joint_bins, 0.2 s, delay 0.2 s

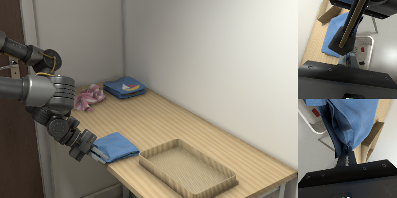R joints 76 -10 -125 85 -82 -59 98, 557 -43 18, 76 -15 -63, 64 30 71, 7. L joints 57 27 -124 111 46 -62 1, 501 78 19, 77 -31 -56, -64 -30 -71, 8. Torso joints 792. Base. Camera 489 -1407 867, 16 90 -41, 98 -17 0

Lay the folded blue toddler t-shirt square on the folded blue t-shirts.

140 126 127 133 130 146 126 11 134 137 143 138 88 126 158 14 127 128 128 128
